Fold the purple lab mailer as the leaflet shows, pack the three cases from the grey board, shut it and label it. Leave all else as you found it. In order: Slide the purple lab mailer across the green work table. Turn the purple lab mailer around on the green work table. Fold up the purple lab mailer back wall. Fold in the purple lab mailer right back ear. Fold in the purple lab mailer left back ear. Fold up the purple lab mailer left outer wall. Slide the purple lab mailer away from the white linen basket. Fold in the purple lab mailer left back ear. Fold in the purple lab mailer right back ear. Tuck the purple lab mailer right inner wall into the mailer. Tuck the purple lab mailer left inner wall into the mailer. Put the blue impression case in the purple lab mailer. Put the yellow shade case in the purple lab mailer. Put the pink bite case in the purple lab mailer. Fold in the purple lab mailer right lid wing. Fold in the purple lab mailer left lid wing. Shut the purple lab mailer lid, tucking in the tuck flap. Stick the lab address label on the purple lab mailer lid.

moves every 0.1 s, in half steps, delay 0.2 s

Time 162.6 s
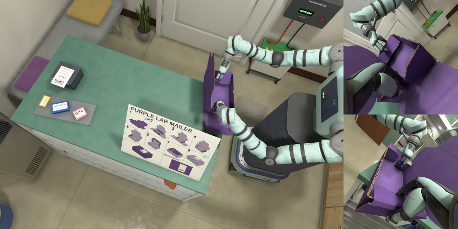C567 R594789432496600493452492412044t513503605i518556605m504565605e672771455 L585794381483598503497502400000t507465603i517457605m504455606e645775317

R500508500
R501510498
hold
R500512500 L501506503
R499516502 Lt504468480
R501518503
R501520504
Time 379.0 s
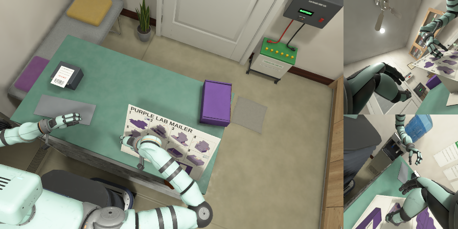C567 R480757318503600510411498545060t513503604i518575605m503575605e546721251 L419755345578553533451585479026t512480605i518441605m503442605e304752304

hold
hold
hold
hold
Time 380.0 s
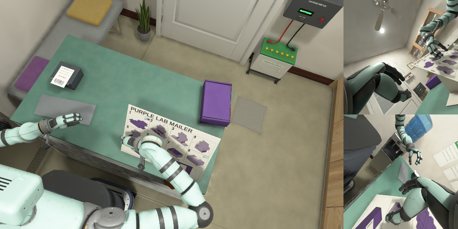C567 R479757319503600510411498545060t513503604i518575605m503575605e546721251 L419755345578553533451585479026t512480605i518441605m503442605e304752304

L437494562501494498500
L423496572501492498500
L422496574501494498500
L424496575503494499500
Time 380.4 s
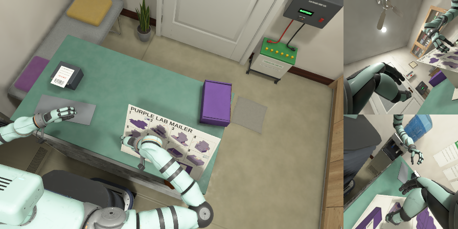C567 R480757318503600510411498545060t513503604i518575605m503575605e546721250 L408755356577552536453585478026t512480605i518441605m503442605e302756296

L427496573503492497500
L427494573501492496500
L427494573501492498500
L425494573501492498500e512504515
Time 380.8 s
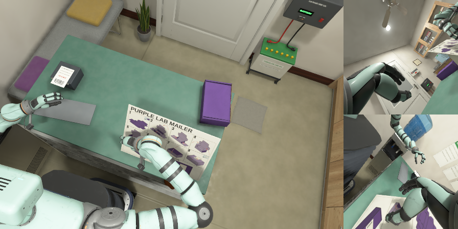C567 R479757319503600510411498545060t513503604i518575605m503575605e546721251 L389754375577550540456586477026t512480605i518441605m503442605e303758294

L427494573503492497500e513504522
L434496565503492499500e509496527
L444496554501494498500
L468496531
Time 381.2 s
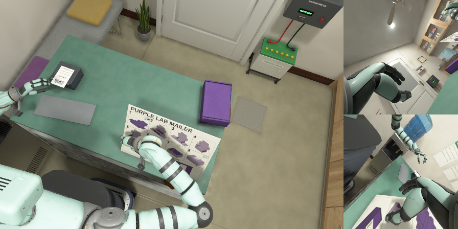C567 R479757319503600510411498545060t513503604i518575605m503575605e546721250 L375754388576549544458587476026t512480605i518441605m503442605e305758298

L491496507
hold
hold
L501542498501498503500
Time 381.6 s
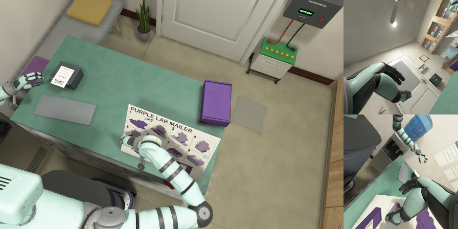C567 R479757319503600510411498545060t513503604i518575605m503575605e546721250 L371753393575548545459588475026t512480605i518441605m503442605e306758300

L502586501
L502596501
L503594503
L506576513
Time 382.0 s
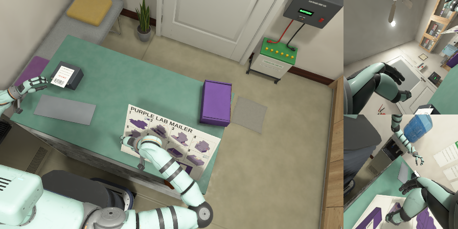C567 R479757319503600510411498545060t513503604i518575605m503575605e546721250 L371769393575548546458588475026t512480605i518441605m503442605e312763299

L509552522
L511532529
L512516532
L511506529
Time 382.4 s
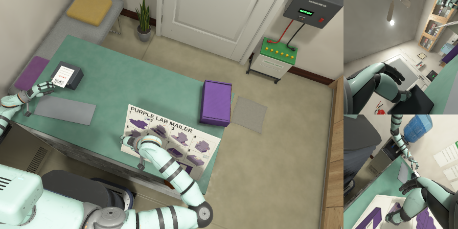C567 R479757319503600510411498545060t513503604i518575605m503575605e546721250 L373783399575548546459588475026t512480605i518441605m503442605e320766305

L509500527t500499500i500501500
L509496522
L507496517
L503496510
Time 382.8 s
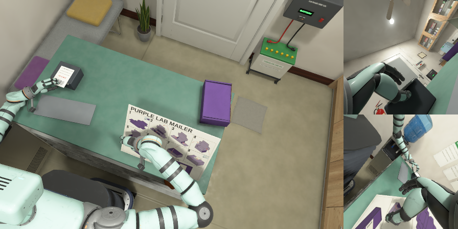C567 R479757319503600510411498545060t513503604i518575605m503575605e546721250 L375784404575548545458587475025t513480605i518442605m503442605e324765312

hold
hold
Lt500496500i500501500m500503500
Lt500494500i500504500m500505500
Lm500505500
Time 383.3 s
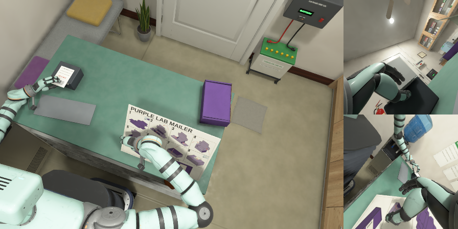C567 R479757319503600510411498545060t513503604i518575605m503575605e546721250 L375784406575549546458587475025t513479605i518442605m503442605e325764313

Lt500495500i500504500m500505500
Lt500495500i500504500m500505500
Lt500495500i500504500m500505500
Lt500495500i500504500m500505500
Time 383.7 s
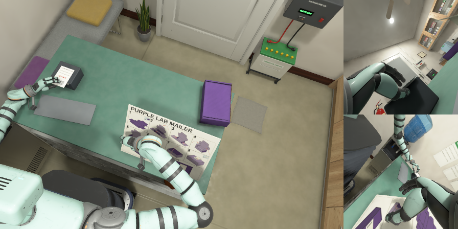C567 R479757319503600510411498545060t513503604i518575605m503575605e546721250 L375784406574549546458587475012t513472605i518447605m503448605e325764313

Lt500495500i500504500m500505500
Lt500494500i500504500m500505500
Li500504501m500506500
Lt500499499i500505500m500501499
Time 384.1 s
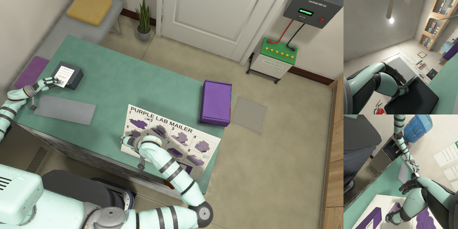C567 R479757319503600510411498545060t513503604i518575605m503575605e546721250 L375784406574549546458587475002t513467605i518452605m503453606e325764313

Lt501495498i500502499m500503498
Lt501491496i500504497m501504497
Lt501487496i500505497m501505498
Lt501489496i499506497
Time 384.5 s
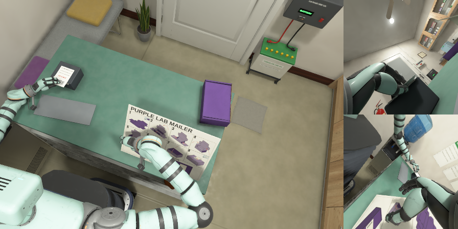C567 R479757319503600510411498545060t513503604i518575605m503575605e546721250 L375783406575549546458587475000t513466605i518453606m503454606e325764313

Lm500506498
Lt501491497i499507498m500506497
Lm500507497
Lt501492497i500507497
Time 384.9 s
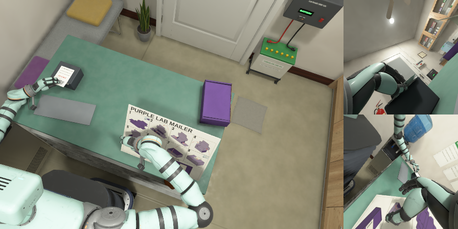C567 R479757318503600510411498545060t513503604i518575605m503575605e546721250 L375783406575548546458588475000t513463604i517452605m503453606e325764313

L501496498i500507497
L499482496
L498464493
L497448490
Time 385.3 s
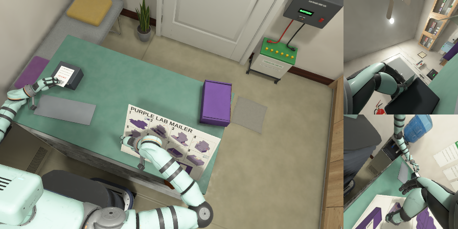C567 R479757319503600509411498545060t513503604i518575605m503575605e546721250 L375782406574549546458587475000t513464604i517453605m503455605e324764313

L497436486
L503426475500502500500e467490480
L511418464500506500500
L523426447501510498500
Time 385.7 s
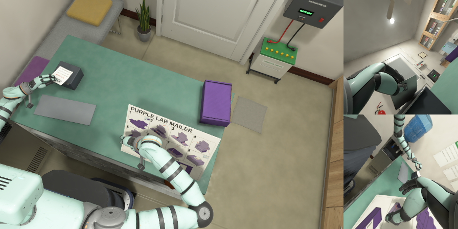C567 R479757318503600510411498545060t513503604i518575605m503575605e546721250 L375769403574549545458587475000t513463604i517454605m503456605e317762309

L538440435501514498500
L549458428501518498500
L557474425501520498500
L559480426501520498500
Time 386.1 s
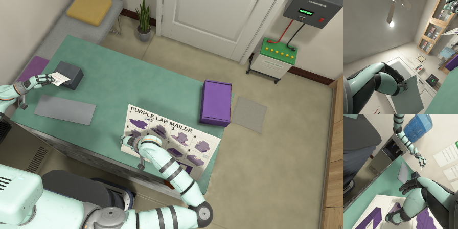C567 R479757319503600509411498545060t513503604i518575605m503575605e546721250 L382757391578549539456587478000t513463604i517454605m503456605e310759304

L559482424501520498500
L559482424501522498500
L559482424501522498500e504506499
L559482424500520500500e506506502
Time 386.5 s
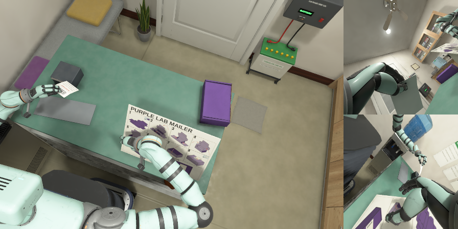C567 R479757319503600509411498545060t513503604i518575605m503575605e546721251 L397752373583548526454587486000t513463604i517454605m503456605e308759301

L559482426500520500500e506502506
L559482426501522498500e508498513
L559482424501522498500e510498519
L559482424500520500500e515498523
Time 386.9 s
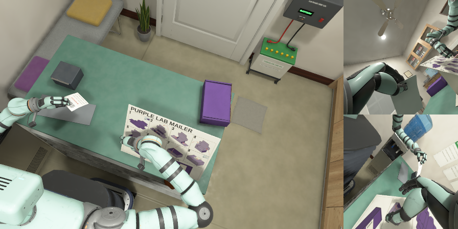C567 R479757319503600510411498545060t513503604i518575605m503575605e546721251 L409749358586548515452588492000t513463604i517454605m503456605e309759302

L559482426500520500500e518498528
L554482434501518498500
L543486445501516498500
L524492468
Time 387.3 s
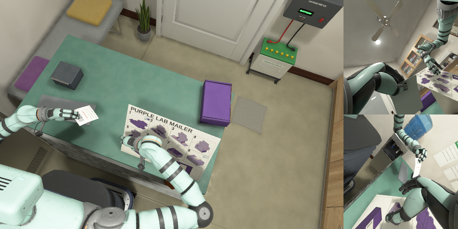C567 R479757319503600510411498545060t513503604i518575605m503575605e546721251 L423746341588548502452588499000t513463604i517454605m503456605e312759308

L506494489
hold
hold
hold
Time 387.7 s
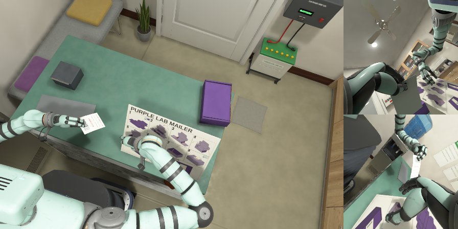C567 R480757319503600510411498545060t513503604i518575605m503575605e546721251 L427744336588547498453588502000t513463604i517454605m503456605e313758310

hold
hold
L498498499
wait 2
L499498497
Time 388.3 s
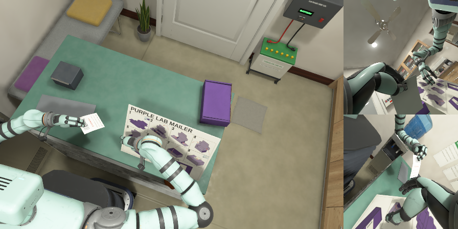C567 R479757319503600510411498545060t513503604i518575605m503575605e546721250 L427744336588547498453588502000t513463604i517454605m503456605e313758310

hold
B500499501
B498496502
Lt500493498m501504498 B496491504
B494486507
B492482510
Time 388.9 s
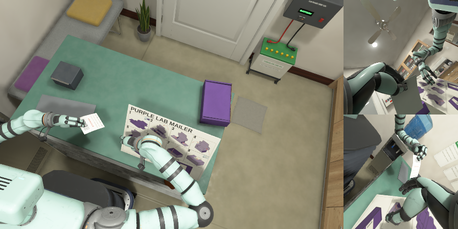C567 R480757318503600509410498545060t513503604i518575605m503575605e548721250 L428745335588547498453588501000t513463604i517454605m503456605e315759308

B490477512
B489473514
B487469516
B485465518
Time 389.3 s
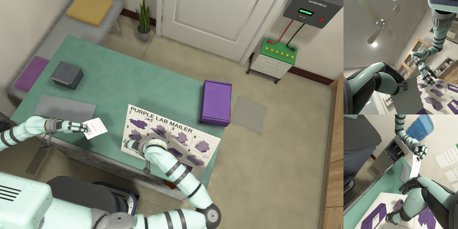C567 R486757313502600510409498541060t513503604i518575605m503575605e556721248 L433744328588547501453588500000t513463604i517454605m504456605e321758297

B483460520
B482457522
B481453524
B479450526
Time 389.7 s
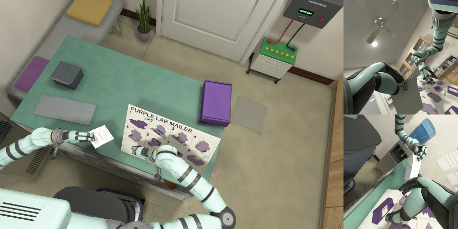C567 R496757306502600510407498535060t513503604i518575605m503575605e571721245 L442745318588547507453588497000t513463604i517454605m504456605e333759279

B478447527
B477444528
B476442530
B476440531
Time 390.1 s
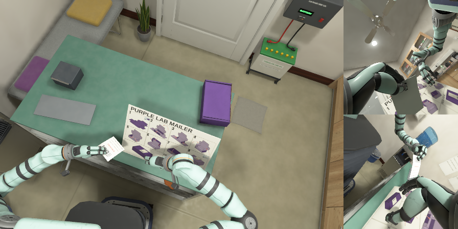C567 R511757297501600510404498527060t513503604i518575605m503575605e590721243 L457745304587547514453588493000t513463604i517454605m504456605e350759257

B475437532
B474435533
B473435533
B473434534
